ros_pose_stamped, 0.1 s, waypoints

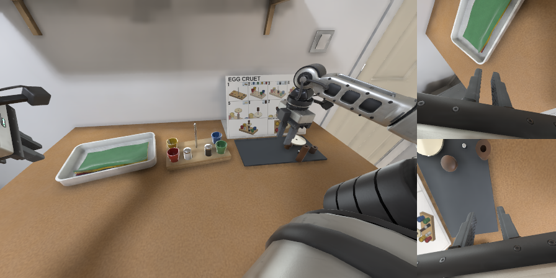R 282 -511 125, 1 0 -100, -89 45 0, 37. L 522 135 221, 50 0 -87, -87 0 -50, 18. Base. Head -35 38. Camera 111 -50 432, 64 -46 -61, -58 -81 0
right_pose: {position: {x: 0.2821, y: -0.5111, z: 0.1248}, orientation: {x: -0.526, y: 0.850, z: 0.000, w: 0.003}}
right_gripper: {position: 0.0372}
left_pose: {position: {x: 0.5216, y: 0.1348, z: 0.2206}, orientation: {x: -0.683, y: 0.683, z: -0.183, w: 0.182}}
left_gripper: {position: 0.0181}
base: {forward: 0.0000, left: 0.0000, turn_left: 0.000}
head: {pan: -0.619, tilt: 0.658}

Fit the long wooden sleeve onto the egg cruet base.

right_pose: {position: {x: 0.2282, y: -0.5815, z: 0.1196}, orientation: {x: -0.542, y: 0.841, z: -0.002, w: -0.001}}
left_pose: {position: {x: 0.5219, y: 0.1341, z: 0.2221}, orientation: {x: -0.686, y: 0.680, z: -0.181, w: 0.185}}
base: {forward: 0.0001, left: 0.0000, turn_left: 0.001}
head: {pan: -0.604, tilt: 0.655}
